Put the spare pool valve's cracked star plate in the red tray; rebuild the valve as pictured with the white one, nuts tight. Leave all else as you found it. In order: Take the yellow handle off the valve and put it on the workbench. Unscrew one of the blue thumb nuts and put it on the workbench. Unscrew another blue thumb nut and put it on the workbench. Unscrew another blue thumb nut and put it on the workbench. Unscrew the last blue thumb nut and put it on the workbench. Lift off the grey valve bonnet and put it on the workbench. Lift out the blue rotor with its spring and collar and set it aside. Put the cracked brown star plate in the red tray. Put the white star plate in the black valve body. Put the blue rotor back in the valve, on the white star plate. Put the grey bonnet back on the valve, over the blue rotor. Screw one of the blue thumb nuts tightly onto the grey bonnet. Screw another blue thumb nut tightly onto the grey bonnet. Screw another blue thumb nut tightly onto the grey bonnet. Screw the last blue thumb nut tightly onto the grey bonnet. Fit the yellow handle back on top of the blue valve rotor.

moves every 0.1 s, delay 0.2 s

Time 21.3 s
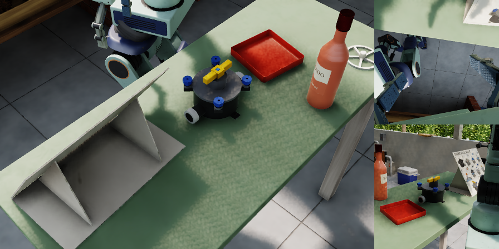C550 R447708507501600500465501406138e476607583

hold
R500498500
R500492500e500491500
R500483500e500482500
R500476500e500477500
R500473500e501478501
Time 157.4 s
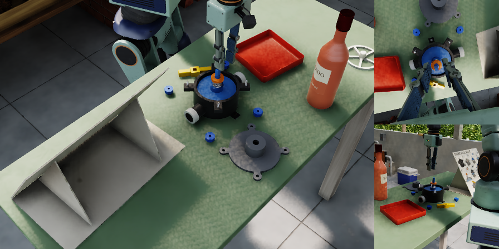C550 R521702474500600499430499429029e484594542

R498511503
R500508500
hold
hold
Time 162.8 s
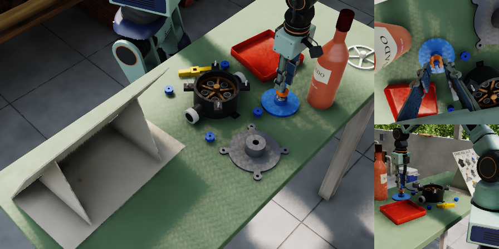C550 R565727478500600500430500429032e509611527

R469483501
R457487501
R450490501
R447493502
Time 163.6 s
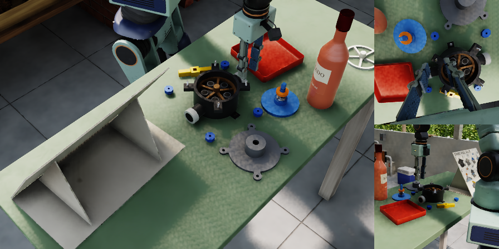C550 R536715478500600500430500428035e490598537

R474509501
R488511500
R496512500
R500508500
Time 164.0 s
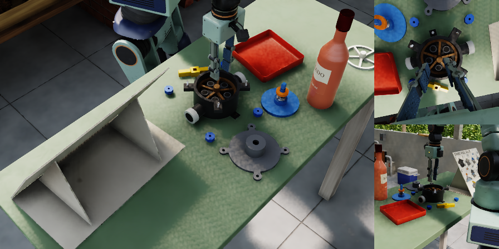C550 R519718479501600500430500428035e484595540

R501503500
hold
hold
R500504500
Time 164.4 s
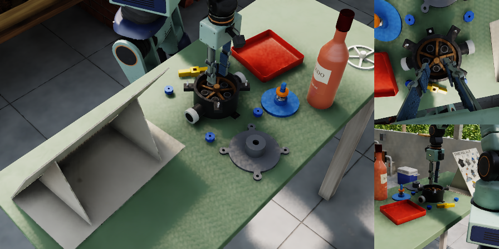C550 R518721479500600500430500429035e484596538

R500510500
R500518500
R500524500
R500521500
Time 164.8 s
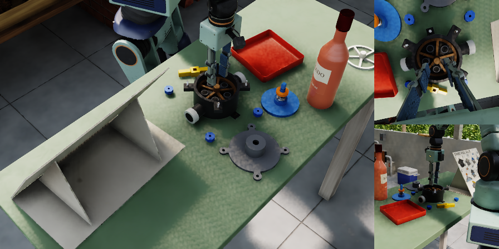C550 R518723479500600500430500429035e485597537

R500513500
R500506500e497503495
Re496501498
hold
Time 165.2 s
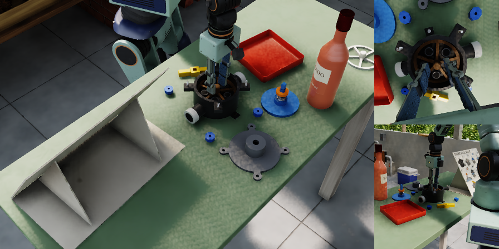C550 R518731479500600500430500429035e486600532

R500500500500499500475
hold
R500500500
hold
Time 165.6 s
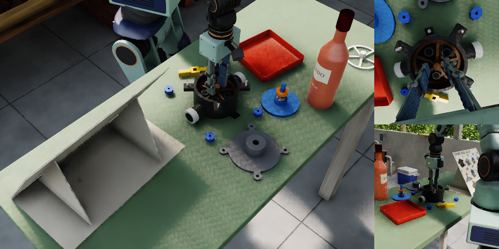C550 R518732479500600500430500428034e485600531

hold
hold
hold
hold
